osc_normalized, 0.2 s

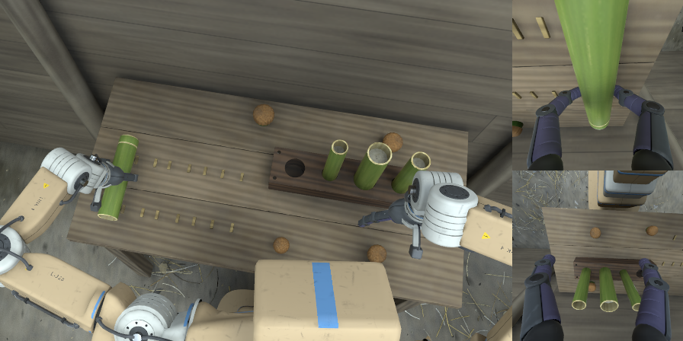R 307 -156 1046, 0 0 -100, 0 100 0, 126, tips 0 -74 146, 0 74 147. L 395 506 817, 34 0 -94, -1 100 0, 42, tips 0 30 145, 0 -29 146. Base. Camera -6 85 2091, 35 6 -94, 17 -99 0

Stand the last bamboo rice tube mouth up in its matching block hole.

[-0.002, 0.001, 0.001, 0.000, 0.000, 0.000, -1.00, 0.000, 0.000, 0.000, 0.000, 0.000, 0.000, 0.035, -0.170, 0.233, -0.098, 0.101, 0.107, 0.56, 0.000, 0.000, 0.000, 0.000, 0.000, 0.000, 0.000, 0.000, 0.000]
